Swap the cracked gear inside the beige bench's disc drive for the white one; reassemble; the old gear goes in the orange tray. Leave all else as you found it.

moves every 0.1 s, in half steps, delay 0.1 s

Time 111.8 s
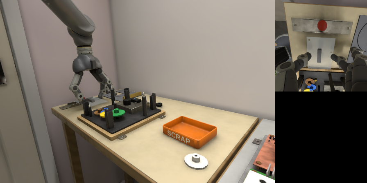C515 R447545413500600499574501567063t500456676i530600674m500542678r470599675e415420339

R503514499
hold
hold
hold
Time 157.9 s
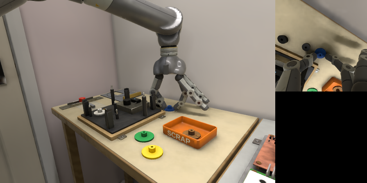C515 R527547388500600500593500463025t500475676i530623659m500523678r470619662e437446361

Rt500505500m500495500
Rt500505500m500494500
Rt500505500m500495500
Rt500501500m500499500
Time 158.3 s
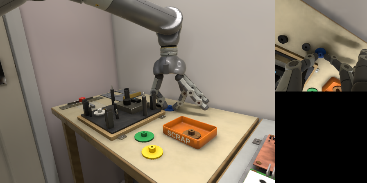C515 R527547388500600500593500463014t500480676i530622659m500518679r470619662e437446361

Rt500505498i500501499m500492496r500505496
Rt500509496i500498502m500484493r500501499
Rt500513494i500494505m500478490r500496503
Ri500492507r500492506
R500500500i500491507r500493505
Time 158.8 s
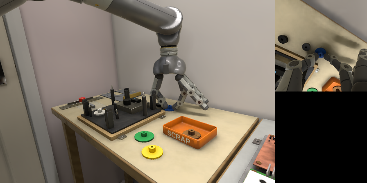C515 R527547388500600500593500463014t500480676i530618663m500518678r470615665e437446361

R500496500i500493505r500496502
R500482500i500495504r500499500
R498464499500502500500
R492442499500508500500
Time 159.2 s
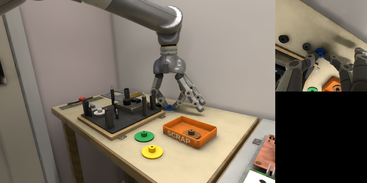C515 R526545388500600500593500463014t500480676i530610669m500518678r470604673e436444360

R482422496500514500500
R464412493500528500500
R443420487500544500500e435464486
R425436485500558500500e416470490
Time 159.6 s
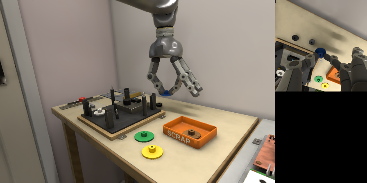C515 R521528387501600500585500447014t500480676i530606671m500518678r470603674e426436356

R410454484499568502500e407476491
R403470481499576502500e401486496
R399484480499580502500e394498499
R395496478499580502500
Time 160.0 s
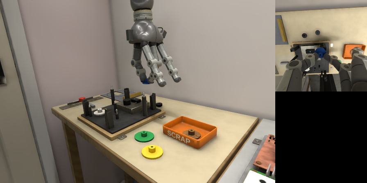C515 R501518383501600501546500411014t500480676i530606671m500518678r470602674e404432354

R395506478497580503500
R401520478497578503500
R409536481497572501500
R425552485499560502500
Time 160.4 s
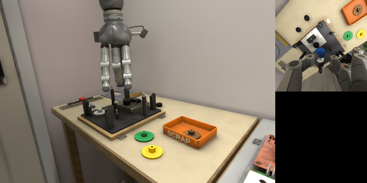C515 R478521378501600501487501401014t500480676i530606671m500518678r470602674e380440356

R447564489499542502500
R469562493499524502500
R486546497497512501500
R496526499
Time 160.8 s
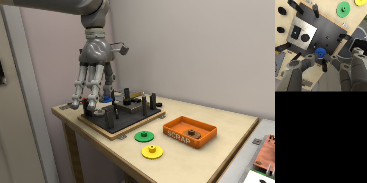C515 R468533376500600500460500408014t500480676i530606671m500518678r470602674e371451360

R501510498
R501502498
hold
hold
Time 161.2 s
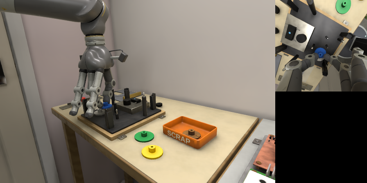C515 R468536376500600500459500409014t500480676i530606671m500518678r470602674e371452361

R498506499
R497512501
R497516501
R500518500
R501516498
